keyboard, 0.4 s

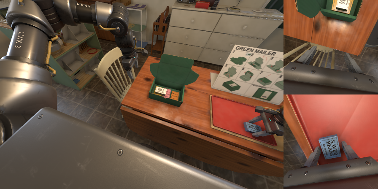R 625 535 154, 0 100 0, 36 0 93, 67. L -51 408 474, 13 99 9, -33 13 -93, 87. Base. Head 20 55. Camera 1319, 0 81 58, 100 0 0

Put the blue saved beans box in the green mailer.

R> f1 x6
